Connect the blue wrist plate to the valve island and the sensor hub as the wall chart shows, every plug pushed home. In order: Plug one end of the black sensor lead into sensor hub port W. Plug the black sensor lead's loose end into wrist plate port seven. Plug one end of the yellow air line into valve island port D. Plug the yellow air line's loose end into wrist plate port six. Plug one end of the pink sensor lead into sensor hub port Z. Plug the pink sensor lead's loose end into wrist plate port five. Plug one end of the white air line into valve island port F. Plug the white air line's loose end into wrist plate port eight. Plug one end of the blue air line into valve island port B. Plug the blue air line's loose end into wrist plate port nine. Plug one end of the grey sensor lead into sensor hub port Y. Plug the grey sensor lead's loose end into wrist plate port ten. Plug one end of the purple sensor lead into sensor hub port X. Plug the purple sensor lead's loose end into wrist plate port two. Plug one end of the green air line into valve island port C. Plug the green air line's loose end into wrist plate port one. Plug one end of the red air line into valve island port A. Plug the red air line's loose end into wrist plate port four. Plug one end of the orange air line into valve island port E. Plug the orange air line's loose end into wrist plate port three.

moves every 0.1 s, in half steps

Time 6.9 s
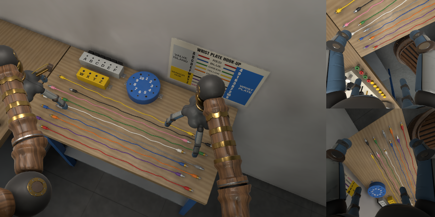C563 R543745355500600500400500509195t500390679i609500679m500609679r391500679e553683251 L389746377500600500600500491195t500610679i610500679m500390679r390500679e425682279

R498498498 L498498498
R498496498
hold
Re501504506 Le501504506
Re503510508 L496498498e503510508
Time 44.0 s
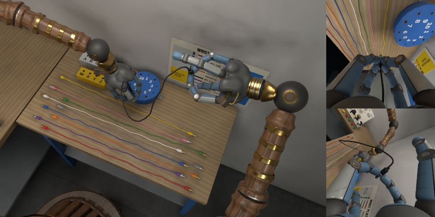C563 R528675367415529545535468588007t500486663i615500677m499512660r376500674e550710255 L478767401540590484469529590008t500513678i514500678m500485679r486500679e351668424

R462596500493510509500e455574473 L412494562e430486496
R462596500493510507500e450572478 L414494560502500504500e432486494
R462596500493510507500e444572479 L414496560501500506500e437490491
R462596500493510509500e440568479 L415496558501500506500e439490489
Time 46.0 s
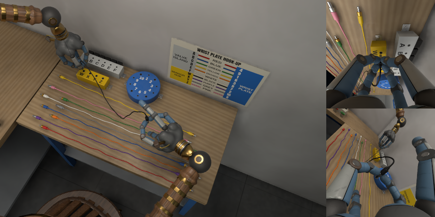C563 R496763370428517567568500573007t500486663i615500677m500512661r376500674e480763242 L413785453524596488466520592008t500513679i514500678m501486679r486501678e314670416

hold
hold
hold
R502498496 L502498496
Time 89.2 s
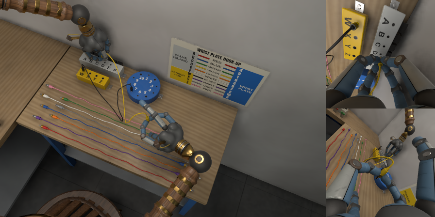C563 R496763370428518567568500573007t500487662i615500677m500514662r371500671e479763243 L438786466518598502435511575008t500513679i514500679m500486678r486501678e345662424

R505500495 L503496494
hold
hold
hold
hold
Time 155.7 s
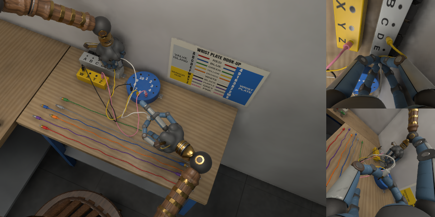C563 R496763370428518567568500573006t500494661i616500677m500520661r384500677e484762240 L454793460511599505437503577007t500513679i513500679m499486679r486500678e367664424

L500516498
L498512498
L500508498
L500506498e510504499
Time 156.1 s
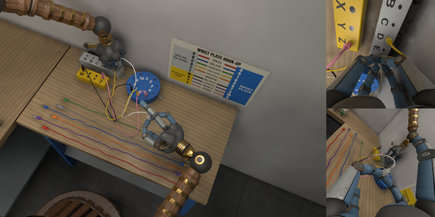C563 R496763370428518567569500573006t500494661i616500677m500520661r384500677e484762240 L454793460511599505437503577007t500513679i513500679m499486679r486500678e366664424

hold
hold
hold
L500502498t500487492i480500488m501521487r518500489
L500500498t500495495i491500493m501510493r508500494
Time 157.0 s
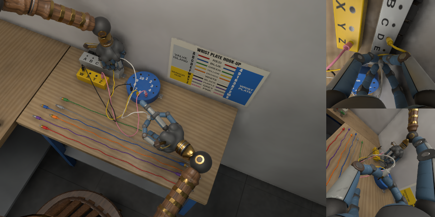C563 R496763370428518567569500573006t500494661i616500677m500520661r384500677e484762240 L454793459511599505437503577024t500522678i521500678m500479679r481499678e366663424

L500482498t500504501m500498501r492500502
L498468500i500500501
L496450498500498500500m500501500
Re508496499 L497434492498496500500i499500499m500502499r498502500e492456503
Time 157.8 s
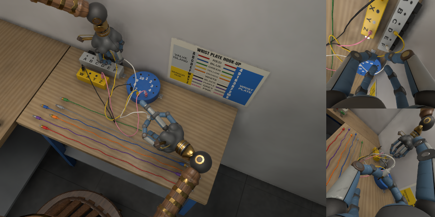C563 R496763370428518567568500573006t500494661i616500677m500520661r384500677e484762239 L455766450511599503426506567039t500530679i529500679m500472679r471500679e361643424

L514414435490474501500m500495500e503442492
Rm499488492 L519426426490472501500e511450491
L528440415490472501500e519458490
L533454407490472501500e529468491
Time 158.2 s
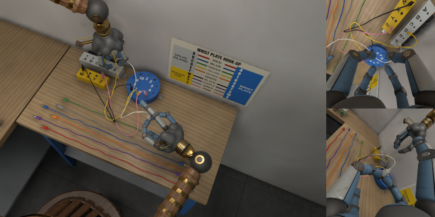C563 R496763370428518567568500573006t500494661i616500677m499520661r384500677e484762239 L460751433510599499413510549044t500532679i531500679m500469679r469500679e362629422

L536468404488470501500e535476492
L536478402488470501500e541480491
L536484400490472501500e537502496
L538484400490472501500e530520502
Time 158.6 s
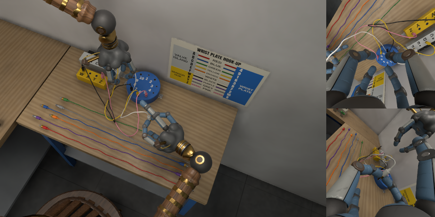C563 R497763370428518567568500573006t500494661i616500677m499520661r384500677e484762239 L468746411510599494404512527044t500532679i531500679m500468679r469500679e369624420

L538484402490472501500
L538486404490472501500
L543490404492476499500e556496488
L551492407494480499500e564498485
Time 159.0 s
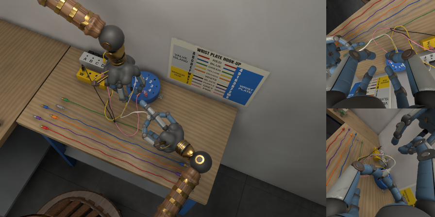C563 R496763370428518567568500573006t500494661i616500677m499520661r384500677e484762239 L478744390512599490401513506044t500532679i531500679m500468679r469500679e379623418

L559498412494482499500e573508482
L562504419494486499500e573516482
L558506436496492500500e569518482
L548506453e558518483
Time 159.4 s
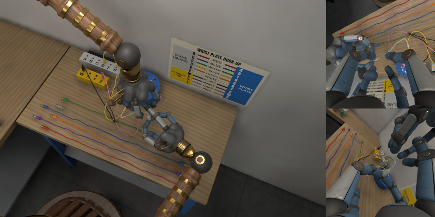C563 R497763370428518567568500573006t500494661i616500677m499520661r384500677e484762239 L490745375512599488401512496044t500532679i531500679m500468679r469500679e395625414

L532504470
L518502480
L507500491
L500500498
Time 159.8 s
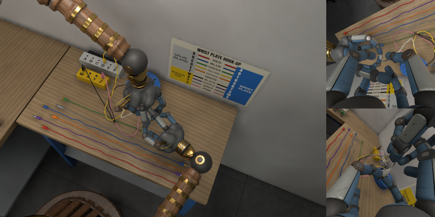C563 R497763370428518567568500573006t500494661i616500677m499520661r384500677e484762239 L496746370513599488401512496044t500532679i531500679m500468679r469500679e401626412

hold
hold
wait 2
L496498500
L494498499
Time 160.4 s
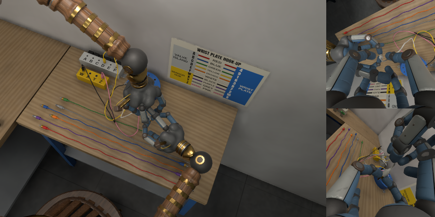C563 R497763370428518567569500573006t500494661i616500677m499520661r384500677e484762239 L496746371513598488401512496044t500532679i531500679m500468679r469500679e401627412

hold
hold
hold
L502522500500500498500
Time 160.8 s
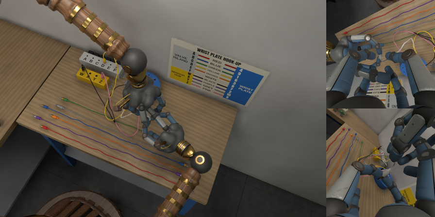C563 R497763370428518567569500573006t500494661i616500677m499520661r384500677e484762239 L495746371513598488401512496044t500532679i531500679m500468679r469500679e400627412

L508544499500500496500t500496500i497500500m500503500r503500500e514532502
L508546499t500494500i494500500m500505500r506500500e516532500
L506534501500498496500t500494500m500505500e510526501
L502524500t500496500i495500500m500505500r505500500e508522501
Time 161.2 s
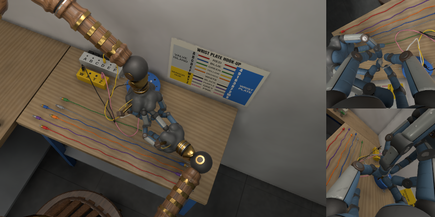C563 R497763370428518567569500573006t500494661i616500677m499520661r384500677e484762239 L498756371515598488401515496033t500525679i526500679m500473679r474500679e403633412

L500512500t500497498i495500498m500504498r505500498e508514499
L498504498t500492496i489500495m500511495r511500495
Lt500499500i499500500m500501500r501500500
Lt500502502r497500502
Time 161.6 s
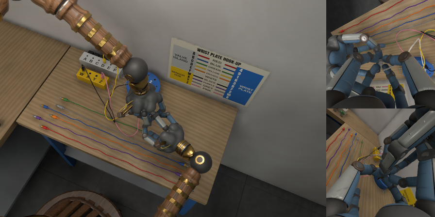C563 R497763370428518567568500573006t500494661i616500677m499520661r384500677e484762239 L498757371516598488401515496023t500521678i521499678m500479677r480500677e404634412

Lt500502502i501501502m500497503r498500502
Lt500496501i497501501m500502501r503500501
Lt500495500i496501501m500504501r505500500
Lt500495500i495501500m500505500r505500500
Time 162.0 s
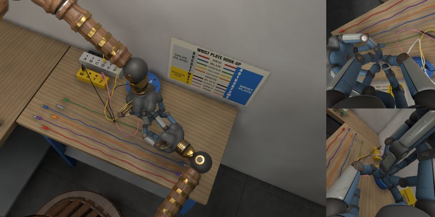C563 R497763370428517567569500573006t500494661i616500677m499520661r384500677e484762239 L498757371516598488401515496020t500518679i519499679m500479679r481500679e404633412

Lt500494500i495501500m500505500r506500500
Rm502487492 Lt500495500i494501500m500506500r505500500
Lt500500499i494501499m500506499r506500499
Lt500501499i492501499m500507499r501500499
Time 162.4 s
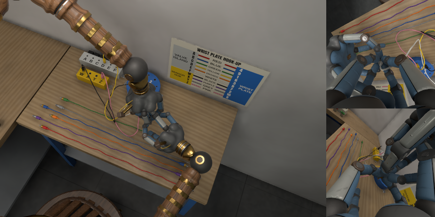C563 R497763370428517567569500573006t500494661i616500677m499519661r384500677e484762239 L498757371516598488401515496012t500516679i516499680m500485680r485500680e404633412

Li492501498m500507499
Li494501498m500501499
Lt500493497i488501493m500509494r511500495
Lt500488494i480500488m500517489r519500490
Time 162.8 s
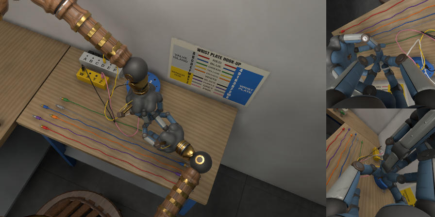C563 R496763370428517567568500573006t500494661i616500677m500519661r384500677e484762240 L498756371516598488401515496010t500516679i514500681m500487679r485500679e404633412

Lt500484491i474500483m500523485r525500485
hold
Li475501484
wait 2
Rt500504497m500494496
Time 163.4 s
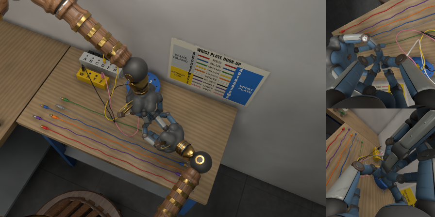C563 R497763370428517567569500573006t500493662i616500677m500519661r384500677e484762240 L498757371516598488401515496008t500515678i514499680m500488678r486500679e404633412

Rt500500499m500499500
Rt500499500m500501500
Rt500498500m500501500
Rt500498499m500502499
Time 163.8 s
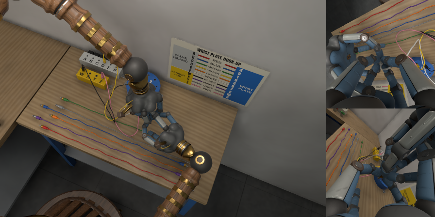C563 R497763370428517567569500573011t500491663i616500677m500521662r384500677e484762239 L498757371516598488401515496008t500515678i513499680m500488678r486500679e404633412

Rt500498499m500503499
Rt500489499i513500494m501507500r488500494
Rt500485500i517500491m501507501r483500491
Ri520500487m501507501r483500490 Lt500488493i479501487m500519489r520500488
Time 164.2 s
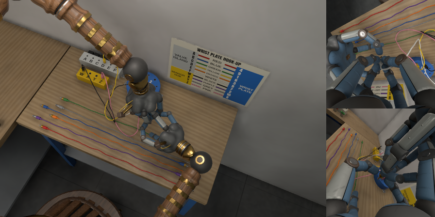C563 R497763370428518567569500573031t500478662i624500674m500528662r371500670e484762239 L498757371516598488401515496008t500515679i513499680m500488678r486500679e404634412

Rt500497501i521500485m500502501r484500489 Lt500489494i481501488m500517490r518500490
Ri522500484m500498501r487500490 Lt500488493i479500487m500519489r520500488
Ri522500483m500495500r490500492 Lt500486492i477500485m500521487r522500487
Rt500501500i523500482m500494500 Lt500485491i476500484m500522486r523500485
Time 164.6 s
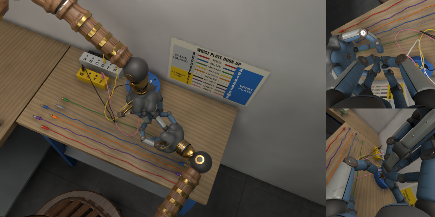C563 R497764370428519567568500573030t500477663i629500670m500527663r356500659e484762239 L498756371515598489401515496008t500515679i513499680m500488679r486500679e404633412

Ri524500480m500495500
Ri526500478
Ri527500476
Ri529500474
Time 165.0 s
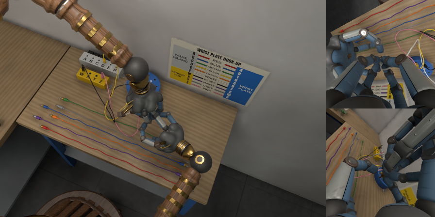C563 R497764370428519567569500573026t500478663i632500669m500523663r355500658e484762239 L498756371515598489401514496008t500515678i513499680m500488679r486500679e404633412

Ri529500473 L496508500
Ri531500469m500499499
Ri532500468
R501490492i533500466 L492512503
R512488485i533499465m500499500 L487516509
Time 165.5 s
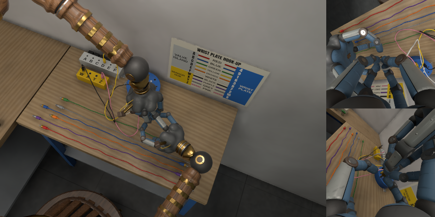C563 R497764369429520567568500573026t500478663i633501668m500523663r355500658e484762239 L498756371514598489401514496008t500515678i513499680m500488679r486500679e404632412

R525486473i534499464 L480520516
R539482460i535499463 L471524523
R550482450504498500500t500501499i520500482m500498499 L464528534496496496500
R559486443499496494500t500504497i512501491m500494496r503500503e554480470 L458530547496492498500e457520523
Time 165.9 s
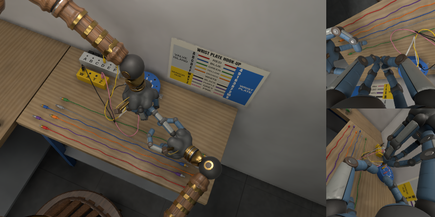C563 R506762361429525566568499573023t500478662i637500665m500521662r355500658e487761236 L493758377514598490401514494008t500515678i513499680m500488679r486500679e401633414

R556492448493494487500t500501499i515500488m500498498r499500500 L457530557498490500500e457518521
R538508464486492478500t500504498i499500500m500494496r504500504 L467518555498488500500e462514518
R527514477483492474500t500506497i495500504m500491495r506500505 L471508557500484500500
R522514480483492472500t500506496i493500506m500491494r509500508 L473504559502480502500
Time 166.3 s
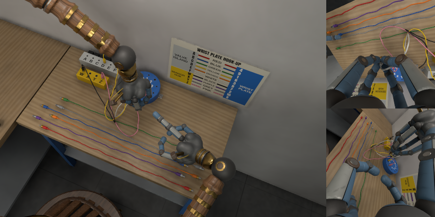C563 R515764353432544558563496577009t500484659i637500665m500513657r361500664e500755230 L486763390515598491402513483008t500515678i513499680m500488679r486500679e392635417

R522514482481492472500t500496503i508500493m500506505r495500496 L475502557502478504500
R522512482481494472500t500494505r495500496 L477502556502478504500e483504506
R520512480481494470500i507500494r494500494 L479502558502478504500e487502505
R520514480481492470500i503500497r496500496 L481502558502478504500e487504505
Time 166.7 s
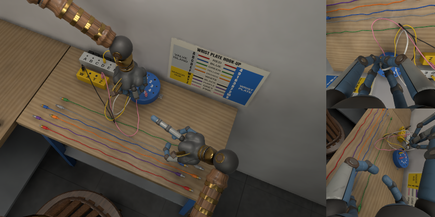C563 R521768349441566547558493581021t500480663i645500659m500520663r358500662e511749228 L482764403513599494406510466008t500515678i513499680m500488679r486500679e387635419

R520514482481492472500r495500496 L479504556502480504500e487506505
R520514482481492472500r495500496 L479504556502480504500e494508503
R520512482481492470500 L479502558502478504500e494508503
R520512482481494470500 L479502556502478504500e494510503
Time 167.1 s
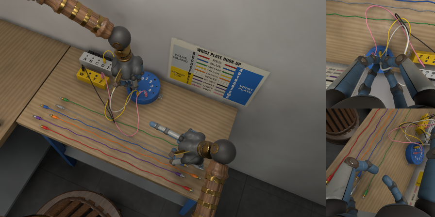C563 R527772345456583533551493586021t500479663i646500658m500520663r355500659e521742227 L478765416510599496413507451008t500515678i513499680m500488679r486500679e384635420

R520512482479494471500r499500499 L479506556502478504500e496514504
R520512482479492471500 L481512556502480504500e498520504
R520514484481492470500 L484522554502480504500e500528504
R520514482481492470500 L484532548502482502500e504538504
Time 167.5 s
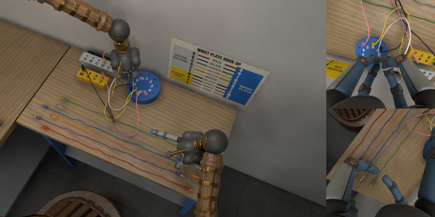C563 R533776340475595518545495589021t500479663i646500657m500520663r355500659e529735228 L474769429507600498422504438008t500515678i513499680m500488679r486500679e383639421

R518516482481492472500 L487542539502488502500e497564508
R518522482481494472500 L493552527502492502500
R518540484483494472500 L496552518502494500500
R516568488485494476500e509490513 L499542510
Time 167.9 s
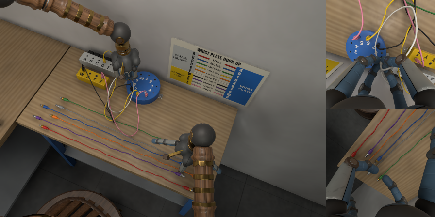C563 R538785336495600504539499592021t500479663i646500657m500520663r355500659e534731230 L473780435506600498425503433008t500515678i513499680m500488679r486500679e383650422

R509578489490496485500e499500510 L500532504
R503568492495498491500 L500522500
R498552496 L498512500
R496536498 L498502500
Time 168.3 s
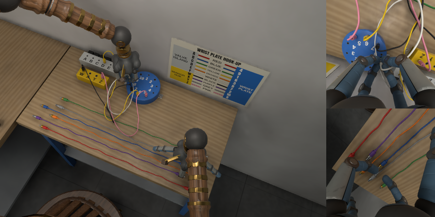C563 R539798335500600499538501592021t500479663i646500657m500520663r355500659e533732231 L473785435506600499425504433008t500515678i513499680m500488679r486500679e384655421

R498520500
hold
hold
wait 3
R496498502
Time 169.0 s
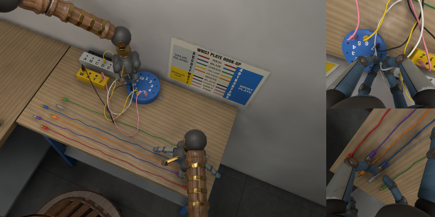C563 R539801335500600500538500592021t500479663i646500657m500520663r355500659e532733231 L473785435506600499425504433008t500515678i513499680m500488679r486500679e384655421

hold
hold
hold
R498520498 L498508496
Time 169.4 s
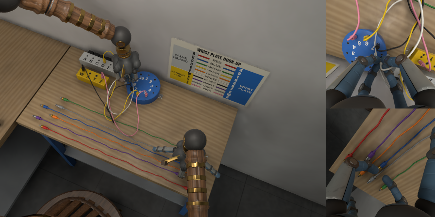C563 R539801336500600500538500592021t500479663i646500657m500520663r355500659e532733231 L473785435506600499425504433008t500515678i513499680m500488679r486500679e384655421

R498542498 L499516494500500502500
R496542498 L498516498
R498530498 L498512502
R498518500 L496510502
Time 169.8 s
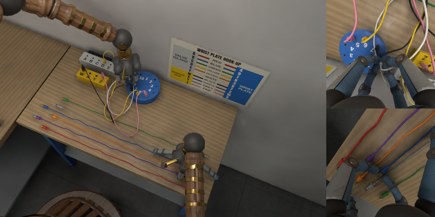C563 R539809335500600499538501592020t500481662i646500657m500520663r355500659e529736231 L473789435505600499425503433008t500515678i513499680m500488679r486500679e385658421

R498514500 L496508500e498524500
Rt500498502e500502502 L498506500e496528500
Rt500496503 L498506498e496526500
Rt500495504 L498506498e502516498
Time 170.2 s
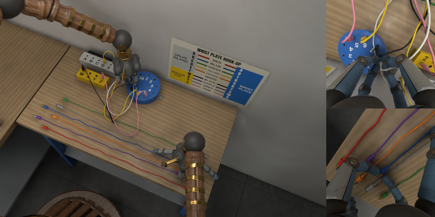C563 R539810336500600498538502592018t500482660i646500657m500520663r355500659e530735233 L473790435505600499425503433007t500515678i513499680m500488678r487500679e384661421

R496512498t500495504 Le504512498
Rt500494505
Rt500493505
Rt500498504m500497500
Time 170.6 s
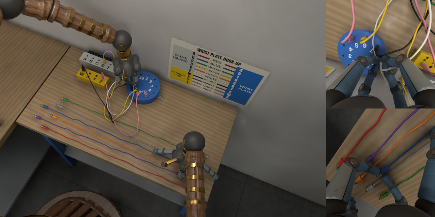C563 R539810336499600498538502592018t500482661i646500657m500520663r355500659e530735233 L473790435505600499425503433007t500515678i513499680m500488678r487500679e383662421

Rt500502502m500495500 L498506498
Rt500503502m500495500 L498512498
Rt500503502m500495500 L498516498
Rt500502503m500495500 L498520498
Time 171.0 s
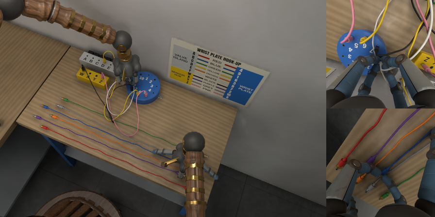C563 R539810336500600498538502592008t500488661i646500657m500516663r355500659e530735233 L473791435505600499425503433007t500515678i513499679m501488678r487500678e384663421

Rt500499501i499500501m500496497r499500499 L498522498
Rt500503498i494500505m500490493r502500502
Rt500507495i492500506m500484489r506500505 L498510498
Rt500507495i492500506m500483489r509500507 L498504498
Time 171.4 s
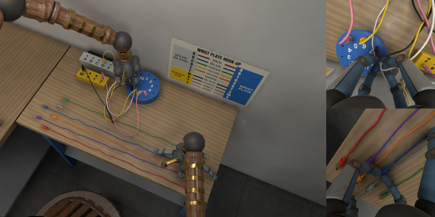C563 R539810336500600498538502592007t500489661i641500662m500515663r359500662e530735233 L473792435505600499425503433007t500515678i513499679m501488678r487500678e384664421

Ri492500506r509500507
Ri492500506r506500504
Rr504500502
hold
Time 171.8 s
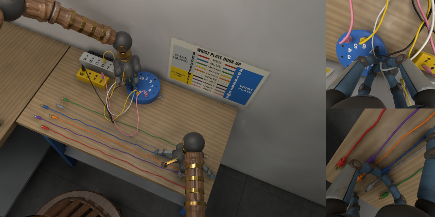C563 R539810336500600499538501592006t500489662i639500663m500514663r369500669e530736232 L473792435505600499425503433007t500515678i513499679m501488678r487500678e384663421

hold
hold
hold
R496498496 L498502498t500488493i479501487m499519488r520500488
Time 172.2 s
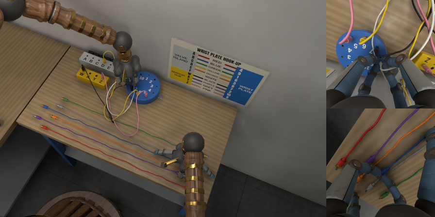C563 R539810336500600499538501592006t500488662i638500664m500514663r370500670e530736232 L473792435505600499425503433007t500515678i513499679m501488678r487500678e384663421

R496486496 L498500498t500495496i490501493m499508494r509500494
R498464498504500502500t500509493i492500505m500484488r500499500 Lt500504499i503501498m499495499r496500499
R498440500504500504500i492500505r497500498 Lt500506501i508500500m500491501r492500501
R496418500503500506500i492500505e522476503 L496498498t500506501i508500500m500490502r492500501
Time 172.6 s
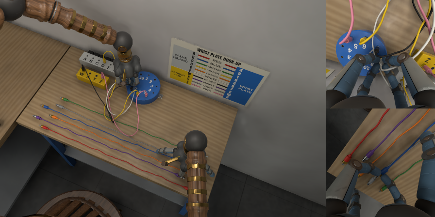C563 R539802336499600501538500592006t500488662i630500669m500514663r375500674e531734231 L474792435505600499425503434015t500519678i517500678m500484677r483500678e384663421

R494402501505500511500i492500505e526472503 L496494498r494500501
R496396502506500517500i491500505e522476505 L496484500t500501500i502500500m500497500r498500500
R496398504508500521500i492500504e534462504 L496472500
R493398505509502523500e544448499 L496454500500502500500m500501500
